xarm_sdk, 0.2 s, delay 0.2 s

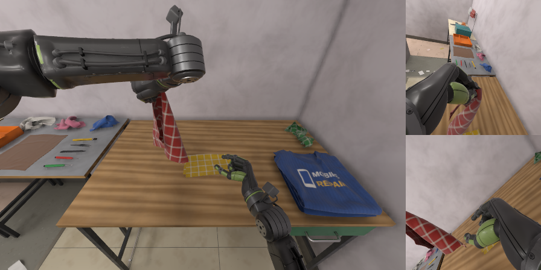R 487 -65 1014, 55 84 -5, 84 -54 8, 20, tips 15 22 125, 15 72 125, 6 43 74, -10 40 66, -21 39 60. L 575 145 1248, 81 5 -58, 6 -100 1, 0, tips 13 -47 123, 22 -49 125, 4 -47 125, -13 -47 122, -27 -49 109. Base. Head 0 36. Camera 111 0 1406, 81 0 -59, 0 -100 0
right.set_servo_cartesian([486.6, -64.9, 1014.2, 122.1, -84.4, 114.9])
right.set_gripper_position(181)
right.move_thumb(15.0, 22.1, 124.7)
right.move_index(15.2, 71.7, 125.3)
right.move_middle(6.5, 43.4, 74.0)
right.move_ring(-9.7, 40.0, 66.0)
right.move_little(-21.2, 39.3, 59.8)
left.set_servo_cartesian([575.2, 145.3, 1247.8, 179.4, -54.6, 3.9])
left.set_gripper_position(0)
left.move_thumb(12.8, -47.0, 122.5)
left.move_index(22.0, -49.2, 125.3)
left.move_middle(4.1, -47.4, 125.5)
left.move_ring(-12.8, -47.3, 121.8)
left.move_little(-27.4, -49.2, 109.4)
base.move(0.0, 0.0, 0.0)
head.move(0.0, 36.0)

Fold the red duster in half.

right.set_servo_cartesian([484.1, -55.5, 1015.3, 74.4, -89.1, 160.9])
right.set_gripper_position(180)
right.move_thumb(14.8, 22.2, 124.8)
right.move_index(14.9, 72.1, 125.2)
right.move_middle(6.4, 43.2, 74.2)
right.move_ring(-9.7, 40.0, 65.9)
right.move_little(-21.0, 39.3, 59.8)
left.set_servo_cartesian([578.1, 144.7, 1251.5, 180.3, -57.9, 2.0])
left.move_thumb(20.8, -81.2, 100.1)
left.move_index(17.8, -25.5, 112.4)
left.move_middle(5.1, -35.9, 118.9)
left.move_ring(-12.8, -47.5, 121.7)
left.move_little(-27.2, -49.3, 109.3)
base.move(-0.2, 0.0, 0.0)
head.move(0.0, 36.1)
